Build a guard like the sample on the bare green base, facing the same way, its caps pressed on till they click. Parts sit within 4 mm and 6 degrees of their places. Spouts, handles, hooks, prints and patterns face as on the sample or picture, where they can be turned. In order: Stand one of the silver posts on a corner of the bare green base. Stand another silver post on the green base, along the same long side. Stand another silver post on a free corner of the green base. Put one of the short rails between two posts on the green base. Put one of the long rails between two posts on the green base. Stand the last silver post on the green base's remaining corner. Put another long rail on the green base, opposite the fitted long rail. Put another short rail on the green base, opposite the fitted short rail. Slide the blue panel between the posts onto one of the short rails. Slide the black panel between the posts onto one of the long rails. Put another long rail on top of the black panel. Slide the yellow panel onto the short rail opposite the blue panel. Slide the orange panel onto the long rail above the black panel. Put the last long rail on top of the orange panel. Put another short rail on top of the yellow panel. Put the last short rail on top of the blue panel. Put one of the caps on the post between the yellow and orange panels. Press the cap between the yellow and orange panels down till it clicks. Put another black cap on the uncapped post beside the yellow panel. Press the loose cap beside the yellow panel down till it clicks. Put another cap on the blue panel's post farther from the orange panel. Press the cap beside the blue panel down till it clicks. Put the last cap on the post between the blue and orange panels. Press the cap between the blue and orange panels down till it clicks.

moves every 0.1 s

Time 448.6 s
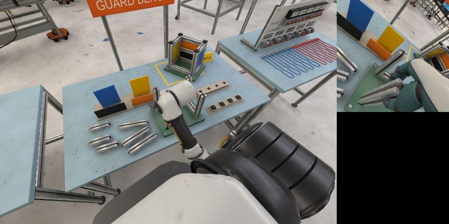C555 R498628348501600501458500591023t515526625i524564626m506564625r490543556l478542551e536628270 E465555

R499510499
hold
hold
hold
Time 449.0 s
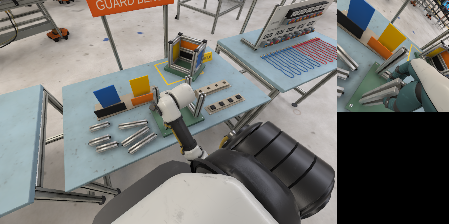C555 R497631347501600501458500591023t515526625i524564626m506564625r490543556l478542551e537628268 E465555

hold
hold
hold
R499498500
